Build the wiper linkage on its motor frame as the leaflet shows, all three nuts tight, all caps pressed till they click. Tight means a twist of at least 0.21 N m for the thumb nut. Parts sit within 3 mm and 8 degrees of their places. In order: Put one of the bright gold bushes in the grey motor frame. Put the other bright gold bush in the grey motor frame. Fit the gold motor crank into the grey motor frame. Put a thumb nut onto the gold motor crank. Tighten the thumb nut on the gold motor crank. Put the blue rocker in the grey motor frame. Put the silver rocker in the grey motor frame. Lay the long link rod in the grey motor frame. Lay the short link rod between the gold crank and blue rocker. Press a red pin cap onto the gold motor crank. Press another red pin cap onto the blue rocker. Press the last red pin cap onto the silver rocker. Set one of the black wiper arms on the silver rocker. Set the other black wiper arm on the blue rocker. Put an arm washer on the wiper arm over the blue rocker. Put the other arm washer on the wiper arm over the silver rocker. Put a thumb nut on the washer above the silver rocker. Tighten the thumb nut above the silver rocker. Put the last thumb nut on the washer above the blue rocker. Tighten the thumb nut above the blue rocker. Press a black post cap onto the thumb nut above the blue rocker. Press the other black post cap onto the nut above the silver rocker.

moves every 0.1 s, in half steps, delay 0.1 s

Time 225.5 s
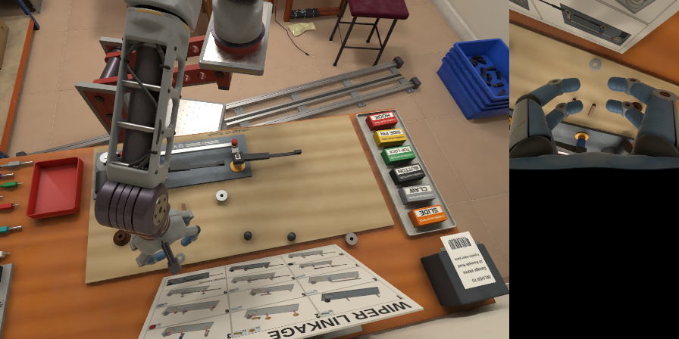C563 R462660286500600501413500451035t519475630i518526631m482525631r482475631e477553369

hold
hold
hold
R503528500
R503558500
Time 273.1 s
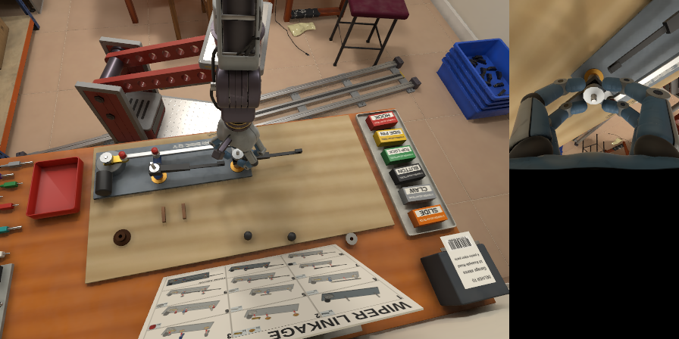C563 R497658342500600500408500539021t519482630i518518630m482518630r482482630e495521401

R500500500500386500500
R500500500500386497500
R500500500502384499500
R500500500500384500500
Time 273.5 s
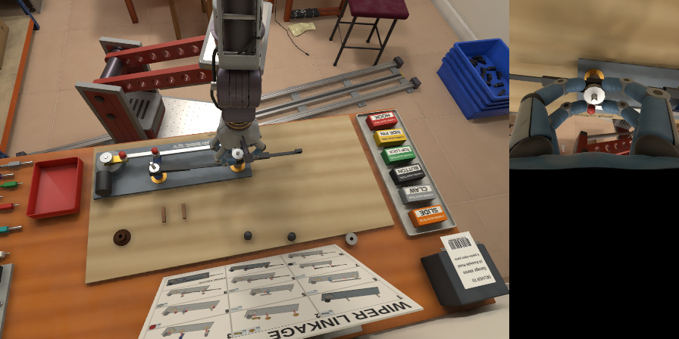C563 R497658342500600500409500459021t519482630i518518630m482518630r482482630e495521401

R500500500500384500500
R500500500500386500500
R500500500500386500500
R500500500502384499500
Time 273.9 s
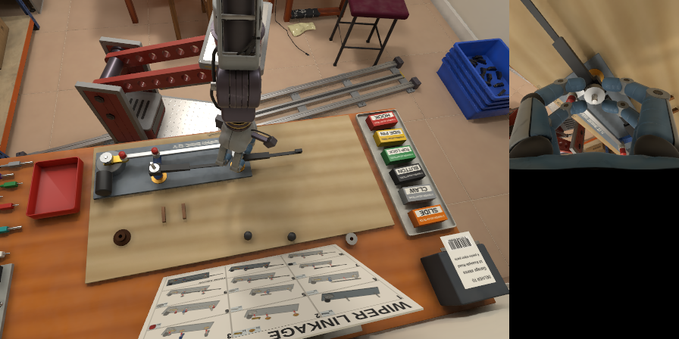C563 R497658342500600500469500405021t519482630i518518630m482518630r482482630e495521401

R500500500502384499500
R500500500500384500500
R500500500499386498500
R500500500500386500500
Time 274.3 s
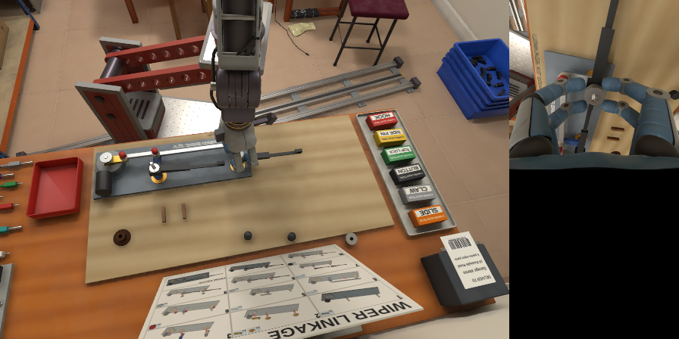C563 R497658342500600500549500413021t519482630i518518630m482518630r482482630e495521401

R500500500500384500500
R500500500500384500500
R500500500502384499500
R500500500500386500500
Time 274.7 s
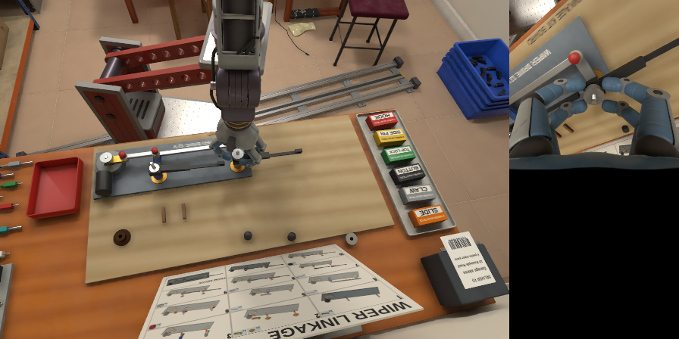C563 R497658342500600500597500477021t519482630i518518630m482518630r482482630e495520401

R500500500500392500500
R500502500500430500500
R500504500
R500504500500496500500
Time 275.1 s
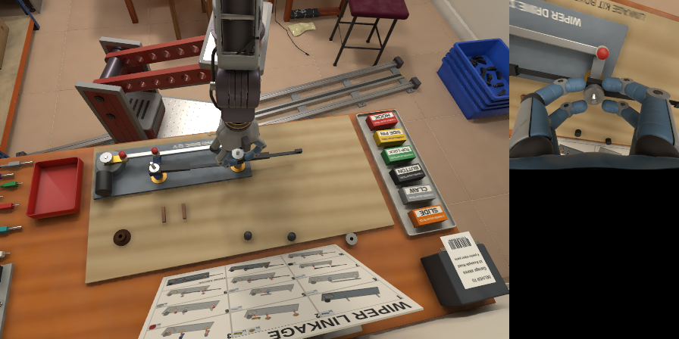C563 R497658342500600500589500546021t519482630i518518630m482518630r482482630e495521401

hold
R500502500
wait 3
Rt500503500i500497500m500497500r500503500
Rt500505500i500495500m500495500r500505500
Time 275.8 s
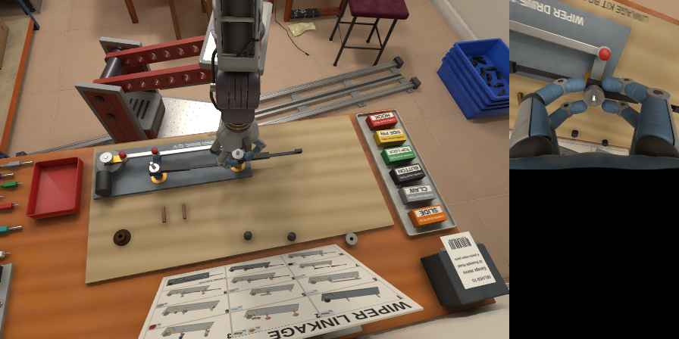C563 R497659342500600500588500547021t519482630i518518630m482518630r482482630e495521400

hold
Rt500503500i500495500m500495500r500505500
Rt500503500i500495500m500495500r500505500
Rt500503500i500495500m500495500r500505500
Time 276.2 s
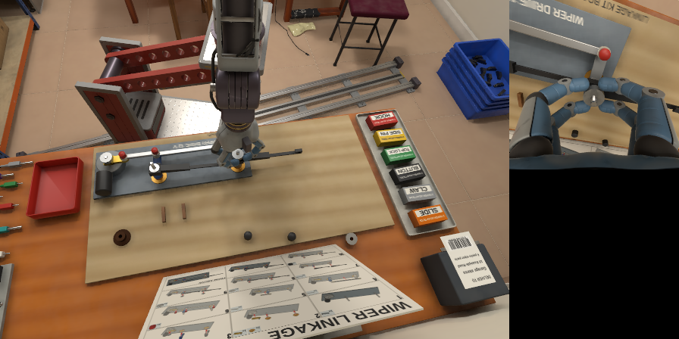C563 R497659342500600500588500547010t519487630i518513630m482513630r482487631e495521400

Rt500503500i500495500m500500501r500501500
Rt500504500i500495500m500501500r500499500
Rt500501499i500497498m500496498r500504498
Rt500504496i500492494m500489494r500511494
Rt500506495i500488492m500485492r500515492
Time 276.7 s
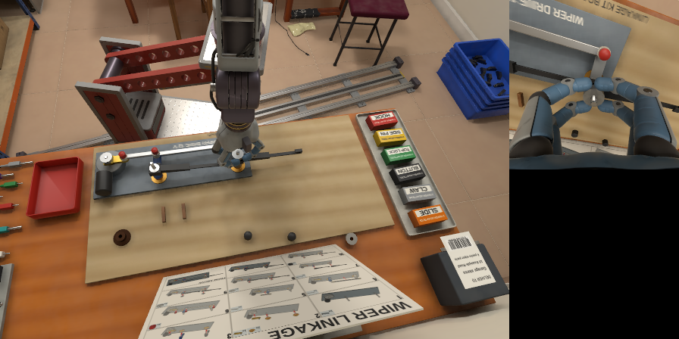C563 R497659342500600500588500547002t519490631i518508631m482512631r482488631e495521400

Ri500489493m500487492r500513492
R498498501500524500500t500506497i500489493m500488493r500513492
R500498500500566500500t500507496i500487492m500487492r500515491
R500498500500600500500t499508495i500486491m500486491r500516490
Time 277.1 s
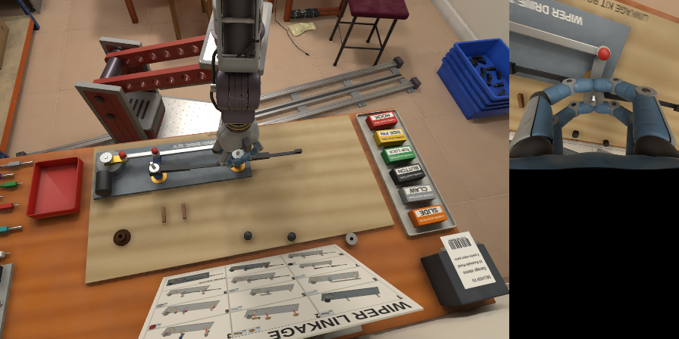C563 R497659342500600500591500542000t519493628i518505628m482506628r482493629e495521400

R500498500500612500500t499509495i500485490m500485491r500516490
R500498500500614500500
R500498500500614500500i500485490
R500498500500614500500t500510494i500484489m500484490r500516489
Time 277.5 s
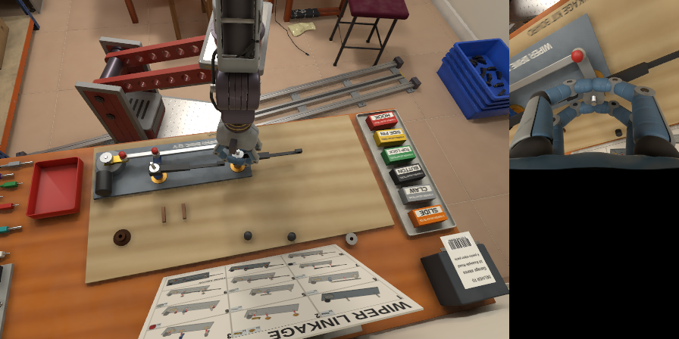C563 R497659342500600500595500469000t518493629i518504629m482505629r482495629e495521400

R500498500500614500500
R500500500500614500500
R500500500501614502500
R500500500501612502500
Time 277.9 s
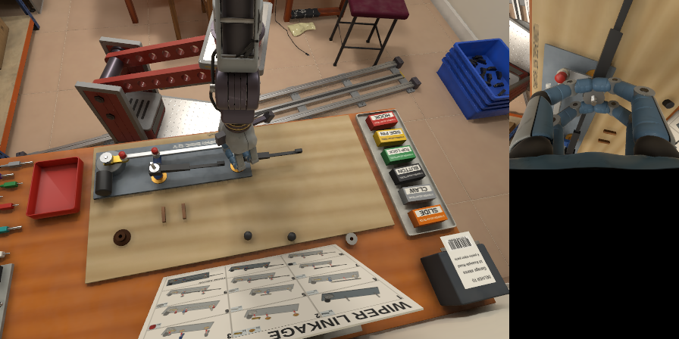C563 R497659342500600500542500409000t518493629i518504629m482505629r482495629e495521400

R500500500498612501500
R501498502498614501500
R501498502500614500500
R500500500500614500500t500510494i500485490m500485490r500515490
